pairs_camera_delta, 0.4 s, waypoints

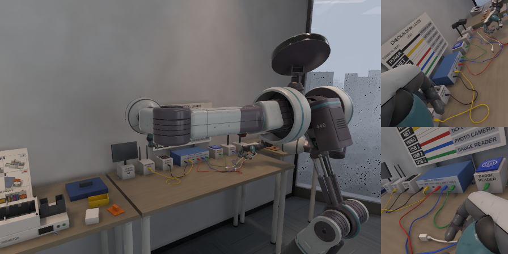R 388 231 1786, -47 71 -53, -80 -8 60, 10, tips 24 37 133, 26 80 135, 9 55 92. L -190 98 1311, 0 93 36, -30 34 -89, 9, tips 24 -38 133, 26 -80 135, 9 -54 93. Base. Camera 1425, 0 -98 -18

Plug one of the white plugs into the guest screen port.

R: position x=-1 y=-1 z=-8 rotation rx=-1.8 ry=+0.4 rz=+0.9 grip=-1 thumb thumb_x=+0 thumb_y=+0 thumb_z=+0 index index_x=+0 index_y=+0 index_z=+0 middle middle_x=+0 middle_y=+0 middle_z=+0 | L: position x=+0 y=+0 z=+0 rotation rx=-0.1 ry=+0.0 rz=+0.0 thumb thumb_x=+0 thumb_y=+1 thumb_z=+0 index index_x=-1 index_y=+0 index_z=+0 middle middle_x=+0 middle_y=+0 middle_z=+0 | base forward=+0 left=+0 turn_left=+0.0
